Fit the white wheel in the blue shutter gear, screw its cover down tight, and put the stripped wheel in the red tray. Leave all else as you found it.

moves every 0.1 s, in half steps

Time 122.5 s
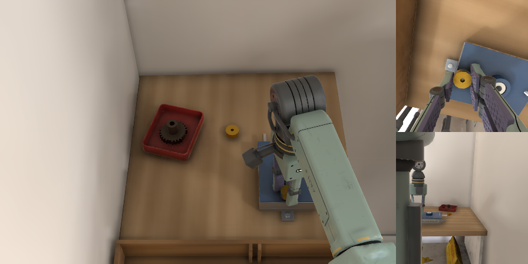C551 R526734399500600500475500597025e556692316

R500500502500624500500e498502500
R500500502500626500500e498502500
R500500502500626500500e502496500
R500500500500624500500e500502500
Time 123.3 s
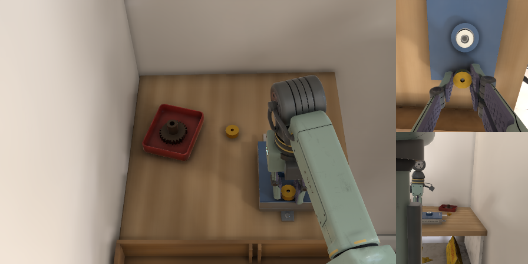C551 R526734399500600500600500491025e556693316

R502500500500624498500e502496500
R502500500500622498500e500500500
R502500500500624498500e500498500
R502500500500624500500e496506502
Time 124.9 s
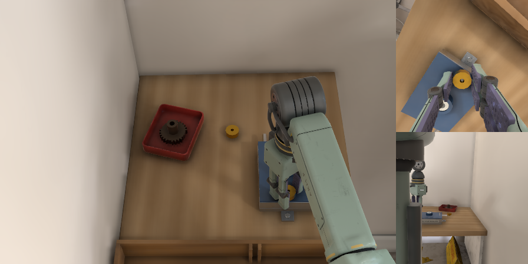C551 R526734399500600500417500444032e555696316

hold
R500500500498492500500
R500500500498452500500e512472499
R500500500500408500500
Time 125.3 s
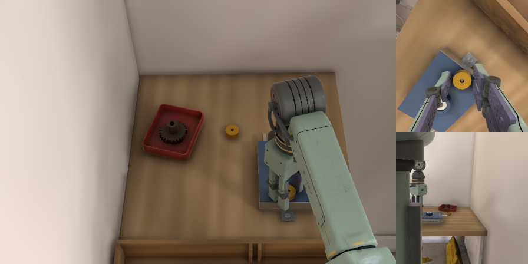C551 R526734399500600499426500433034e555694316

R500498500500388500500
R500500500500384500500
R500500502500382500500e514474499
R500500500500382502500e502498498
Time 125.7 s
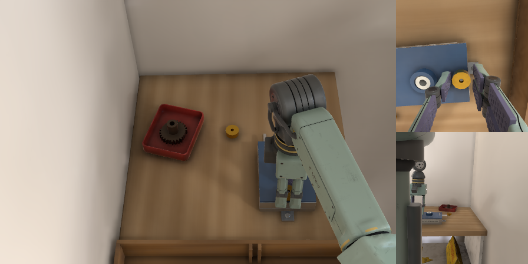C551 R526734399500600499489499401034e560685316

R500500500500382502500e504496498
R500500500500384500500e502500498
R500500500500382500500e498504500
R500500500502382500500e500502500
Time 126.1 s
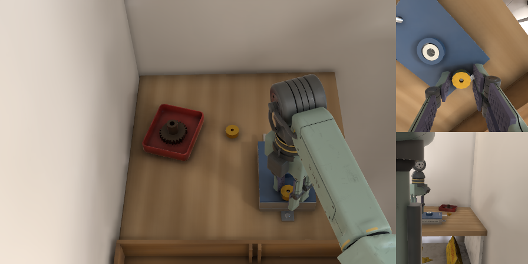C551 R526734399500600499576499435034e560685316

R500500500500382500500e500502498
R500500500500382500500e504494500
R500500500500380500500e500498502
R500500500500382500500e498506498
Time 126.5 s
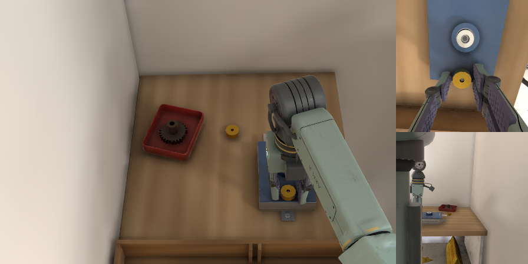C551 R526734399500600500599500516034e560684316

R500500500500382500500e500500500
R500500500500380500500e500500500
R500498500500380500500e498504500
R500500500500384500500e498502502
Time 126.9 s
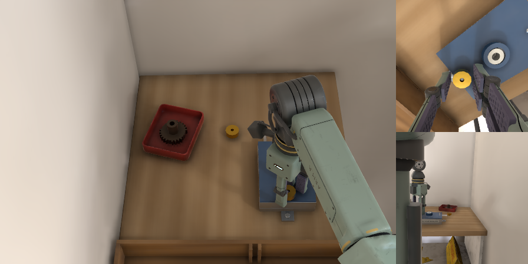C551 R526734399500600500553500585034e560685316

R500500500498380500500e498500502
R500500500498380500500e504492500
R500500500500384500500e500498502
R500500500500384500500e498506498
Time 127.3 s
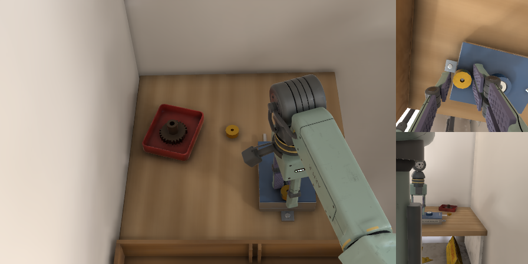C551 R526734399500600500469500595034e560684316

R500500500500382500500e500500500
R500500500500382500500e500500500
R500500500500382500500e506488502
R500500500500390500466
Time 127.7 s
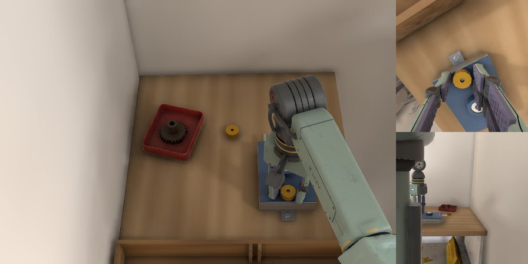C551 R526734399500600500408500539034e560684316

R500500500500424500500
R500500500500464500500
R500500500500488500500
hold
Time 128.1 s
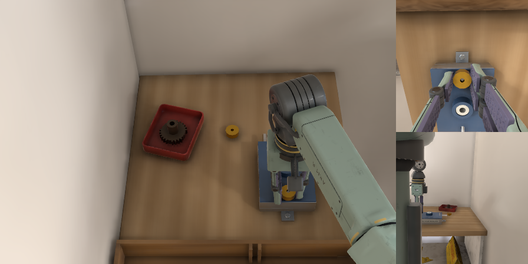C551 R526734399500600500400500503026e563679317

hold
hold
hold
R500500500500550500500e484530495
